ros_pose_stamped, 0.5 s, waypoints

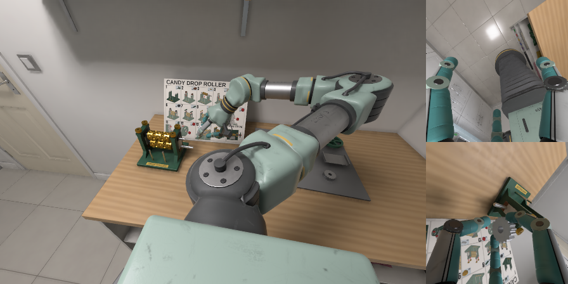R 165 -591 163, 57 0 -82, 82 0 57, 37, tips 0 -22 144, 27 11 146, -27 10 145. L 453 11 432, 0 0 -100, 0 -100 0, 142, tips 0 82 147, 71 -41 147, -71 -41 147. Base. Head -80 42. Camera 38 -86 583, 13 -73 -67, -98 -18 0
right_pose: {position: {x: 0.1647, y: -0.5913, z: 0.1627}, orientation: {x: 0.675, y: 0.675, z: 0.210, w: 0.212}}
right_gripper: {position: 0.0370}
right_thumb: {thumb_x: 0.0000, thumb_y: -0.0217, thumb_z: 0.1436}
right_index: {index_x: 0.0267, index_y: 0.0106, index_z: 0.1456}
right_middle: {middle_x: -0.0272, middle_y: 0.0103, middle_z: 0.1454}
left_pose: {position: {x: 0.4529, y: 0.0106, z: 0.4320}, orientation: {x: -1.000, y: 0.000, z: 0.001, w: 0.001}}
left_gripper: {position: 0.1421}
left_thumb: {thumb_x: 0.0000, thumb_y: 0.0820, thumb_z: 0.1466}
left_index: {index_x: 0.0711, index_y: -0.0410, index_z: 0.1465}
left_middle: {middle_x: -0.0711, middle_y: -0.0410, middle_z: 0.1465}
base: {forward: 0.0000, left: 0.0000, turn_left: 0.000}
head: {pan: -1.394, tilt: 0.734}

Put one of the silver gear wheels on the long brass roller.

right_pose: {position: {x: 0.1641, y: -0.5911, z: 0.0627}, orientation: {x: 0.676, y: 0.674, z: 0.210, w: 0.212}}
right_gripper: {position: 0.0223}
right_thumb: {thumb_x: 0.0000, thumb_y: -0.0208, thumb_z: 0.1432}
right_index: {index_x: 0.0151, index_y: 0.0085, index_z: 0.1415}
right_middle: {middle_x: -0.0148, middle_y: 0.0084, middle_z: 0.1416}
left_pose: {position: {x: 0.4524, y: 0.0107, z: 0.4322}, orientation: {x: -1.000, y: 0.000, z: 0.001, w: 0.001}}
base: {forward: 0.0001, left: 0.0000, turn_left: 0.000}
head: {pan: -1.392, tilt: 0.734}
